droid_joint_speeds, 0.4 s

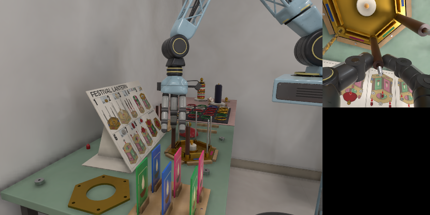R joints -19 36 24 120 -18 27 -66, 483 365 131, -4 8 -100, -50 86 9, 9, tips 0 -15 175, 30 95 176, 0 17 178, -30 99 175. Torso joints 567. Camera 88 1027 357, 55 -81 -21, -82 -57 0

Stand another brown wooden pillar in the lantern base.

[0.00, 0.00, 0.00, 0.00, 0.00, 0.00, 0.00, 0.94, 0.000, -0.029, 0.010, 0.000, 0.000, 0.000, 0.000, 0.045, 0.016, 0.000, 0.000, 0.000, 0.000]
